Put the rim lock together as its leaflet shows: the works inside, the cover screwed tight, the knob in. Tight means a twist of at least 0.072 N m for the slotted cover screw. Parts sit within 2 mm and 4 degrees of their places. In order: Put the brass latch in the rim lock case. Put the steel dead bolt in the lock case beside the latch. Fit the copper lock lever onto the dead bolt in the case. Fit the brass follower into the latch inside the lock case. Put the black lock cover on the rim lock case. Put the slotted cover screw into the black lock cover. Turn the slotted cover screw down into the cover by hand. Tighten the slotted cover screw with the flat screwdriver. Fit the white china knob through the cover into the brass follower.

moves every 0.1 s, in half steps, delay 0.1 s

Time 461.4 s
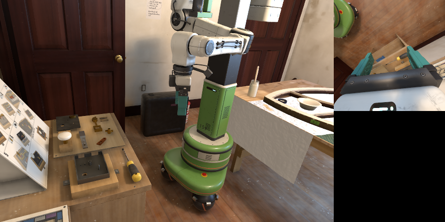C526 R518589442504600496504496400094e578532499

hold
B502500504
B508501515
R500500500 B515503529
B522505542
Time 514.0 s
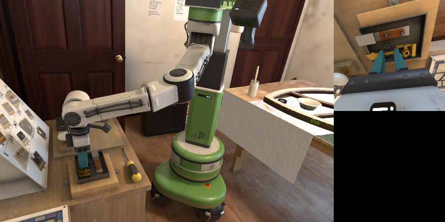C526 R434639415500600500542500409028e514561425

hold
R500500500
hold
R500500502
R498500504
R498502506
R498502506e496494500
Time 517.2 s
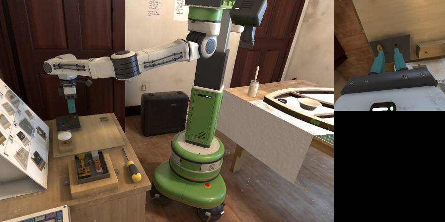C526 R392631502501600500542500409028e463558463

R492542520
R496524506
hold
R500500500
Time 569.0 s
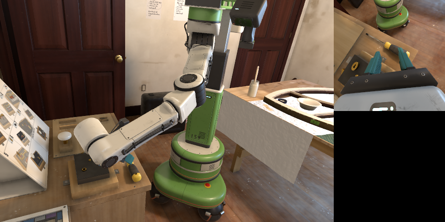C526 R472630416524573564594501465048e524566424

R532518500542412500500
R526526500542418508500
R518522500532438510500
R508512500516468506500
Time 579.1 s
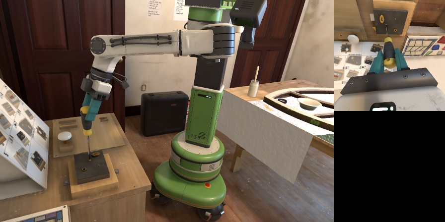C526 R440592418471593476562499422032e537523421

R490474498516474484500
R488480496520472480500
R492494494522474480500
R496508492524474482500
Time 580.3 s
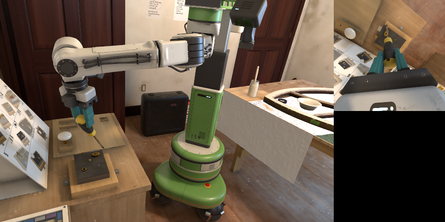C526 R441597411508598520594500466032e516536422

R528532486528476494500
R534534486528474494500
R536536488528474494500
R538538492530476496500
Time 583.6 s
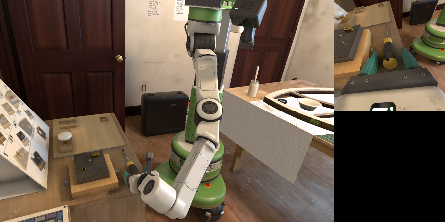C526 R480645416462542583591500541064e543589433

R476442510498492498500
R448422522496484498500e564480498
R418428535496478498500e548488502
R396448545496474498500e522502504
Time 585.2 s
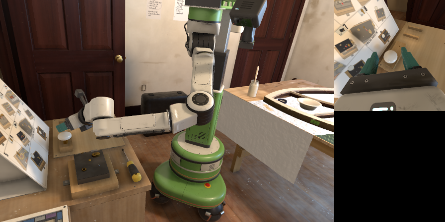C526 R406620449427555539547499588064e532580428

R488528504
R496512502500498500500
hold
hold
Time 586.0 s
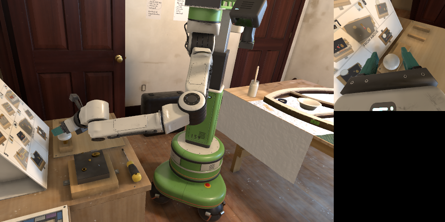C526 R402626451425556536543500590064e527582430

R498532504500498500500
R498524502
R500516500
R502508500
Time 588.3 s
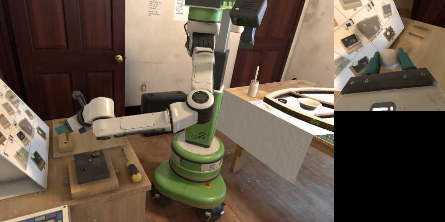C526 R411618439425556535542500591050e537579428

R573486407e554498500
R573488405500502500500
R573490407
R567498413
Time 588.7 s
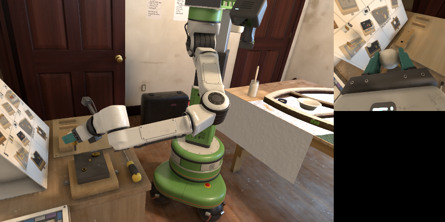C526 R426616420425556536543500590050e547579428

R559508424
R544520444e512504504
R528530466e504508504
R514528484
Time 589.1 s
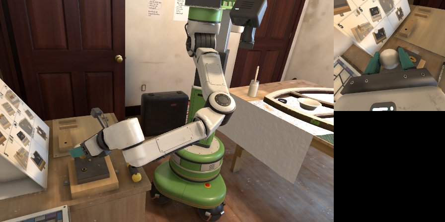C526 R435620407425556536543500590050e550581429

R504516494
hold
R500498500
hold
hold
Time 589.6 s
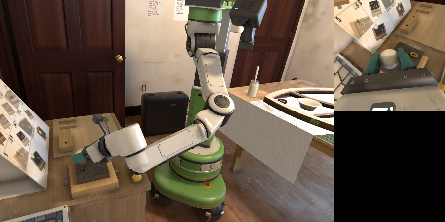C526 R436622406425556536543500590050e550582429

R500500500
R500502500
R500504500
R500504500
R500504500
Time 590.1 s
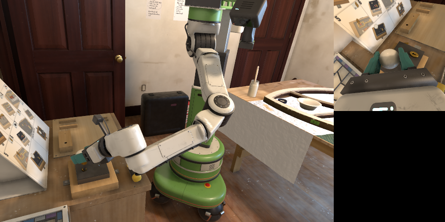C526 R436623406425556536543500590050e550582429

R500506500
R500508500
R500498500
hold
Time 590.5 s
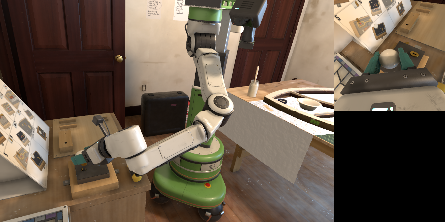C526 R436623406425556536543500590050e549583430

hold
R500498502
hold
hold
hold
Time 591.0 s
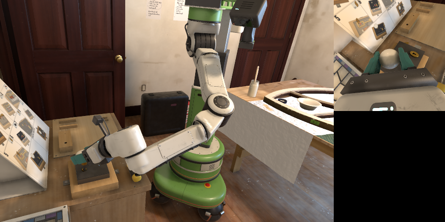C526 R436623406425556536543500590050e550582430

R500498502
R500496502
R500498502
R500502500
R500504500
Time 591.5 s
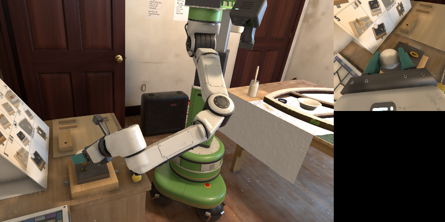C526 R436623406425556536543500590050e550583430

R500506500
R500508500
R500498500
hold
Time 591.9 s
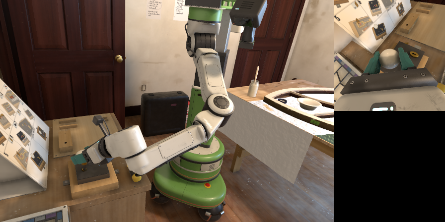C526 R436623406425556536543499590050e550583430

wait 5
R500498500
R498496500
R498498500
R500502500
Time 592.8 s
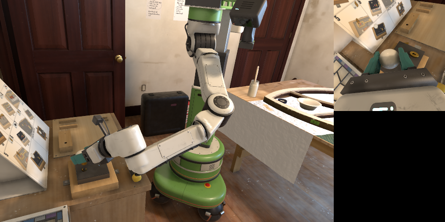C526 R436623406425556536543500590050e549583430

R500504500
R500506500
R500498500
hold
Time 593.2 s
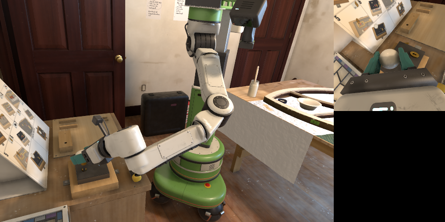C526 R436623406425556536543500590050e549583430

hold
hold
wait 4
R500496502
R502496502
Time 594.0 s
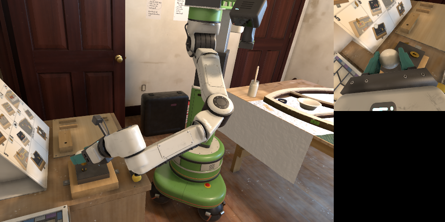C526 R436623406425556536543500590050e549583430

R504498502
R504500500
R502502500
R502504500
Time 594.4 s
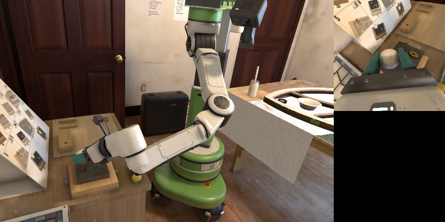C526 R436623406425556536543500590050e550583430

R500504502
R500498500
hold
hold
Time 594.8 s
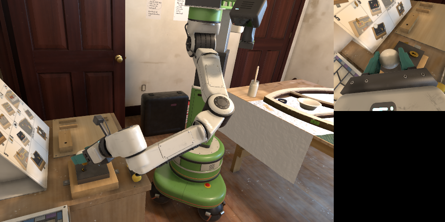C526 R436623406425556536543500590050e550583430

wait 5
R500496502
hold
R498498502
hold
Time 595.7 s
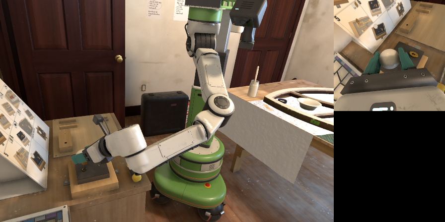C526 R436622406425556536543500590050e550583430

R498502500
R500502500
R500504500
R500506500
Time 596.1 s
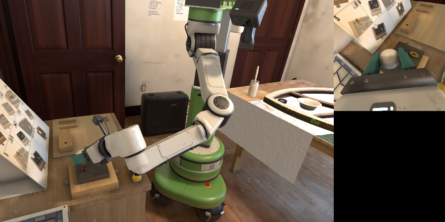C526 R436623406425556536543500590050e549583430

R500498500
hold
hold
hold
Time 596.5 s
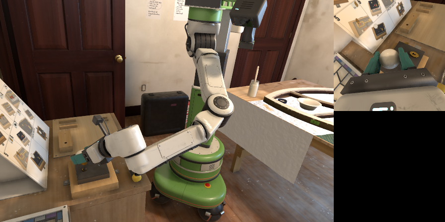C526 R436623406425556536543500590050e549583430

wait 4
R500496502
R502496502
hold
R504500500
R502502500
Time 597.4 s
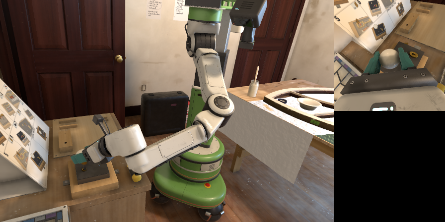C526 R436622407425556536543500590050e550583430

R500504500
R500504502
R500508502
R500498500
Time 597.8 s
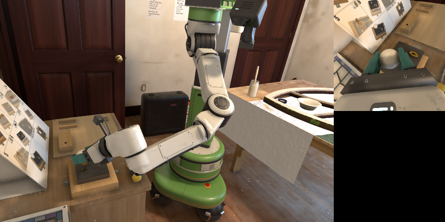C526 R436623406425556535543500590050e550583430

hold
hold
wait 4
R500496502
R500496500
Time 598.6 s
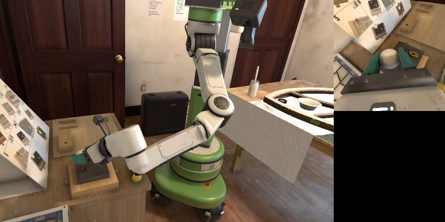C526 R436623406425556536543500590050e550583430

R500498496
R500500494
hold
R500502500
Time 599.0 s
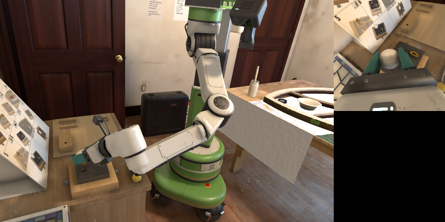C526 R436623406425556536543500590050e549583430

R500504502
R500506500
R500498500
hold
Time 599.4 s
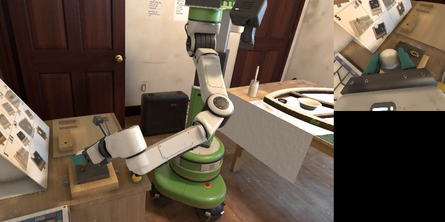C526 R436623406425556536543500590050e549583430

hold
hold
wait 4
R500496502
R498496502
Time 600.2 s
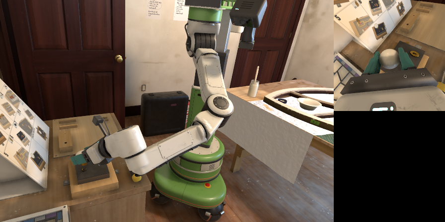C526 R436623406425556536543500590050e549583430

R496498502
R496500502
R498502502
R500504502
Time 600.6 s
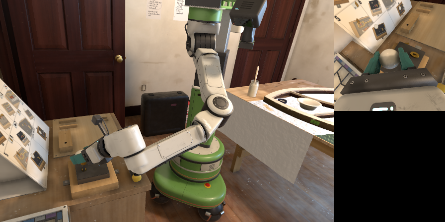C526 R435623406425556536543500590050e549583430

R500504500
R500498500
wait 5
R500496502
R500494502502500500500
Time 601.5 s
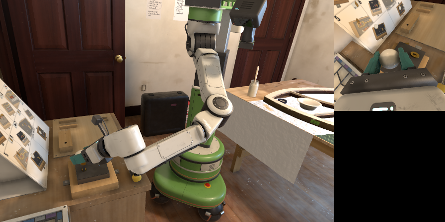C526 R435623406425556536543500590050e549583430

R498496502506500496500
R496498504510498494500
R496498506508498496500
hold
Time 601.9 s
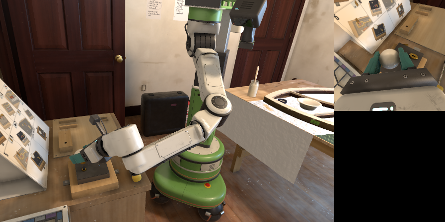C526 R435622407426556538542494591050e548583429

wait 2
R500500500
R500502500502500500500
R500504500
R500504500
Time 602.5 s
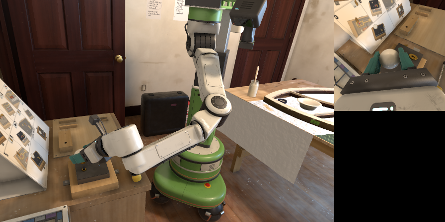C526 R435622407426556538542493591050e547583429

R500504500
R500504500
R502506500
R502508500
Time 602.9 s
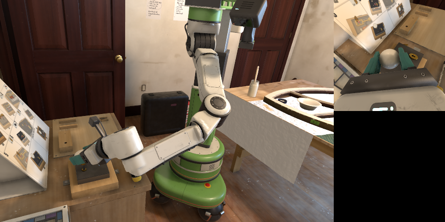C526 R435624407426556538542493591050e547583430

R500510500
R500510500
R500508500
R500508500
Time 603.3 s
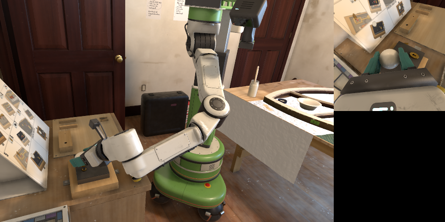C526 R435626407426556538542493591050e546585430

R500508500
R500510500
R500510502
R500510502
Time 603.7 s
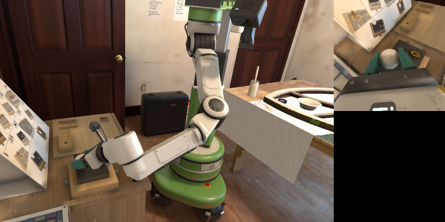C526 R435628407426556538542493591050e546586431

R500508500
R500506500
hold
R500498500
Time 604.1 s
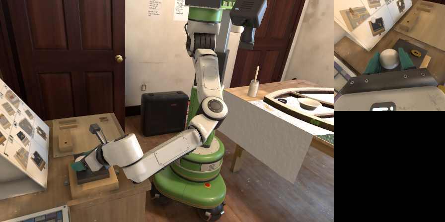C526 R435630407426556538542493591050e545587431

hold
hold
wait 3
R500500500500500500512
hold
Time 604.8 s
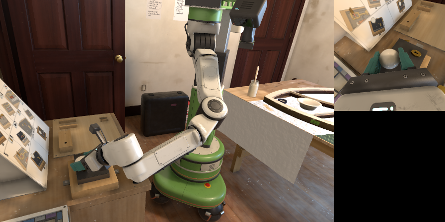C526 R435630407426556538542493591050e545587431

hold
hold
R502498502
R510482496
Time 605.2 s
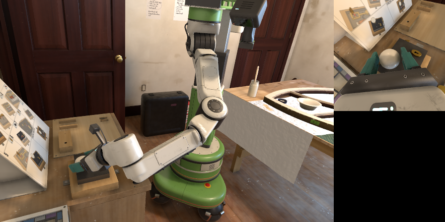C526 R435630407426556538542493591062e545587431

R522458490
R536440482
R548434478
R548440476
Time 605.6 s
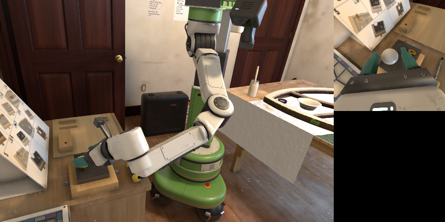C526 R441619403426556538542493591062e552582430

R544450480
R528468488e520478494
R512486494
hold
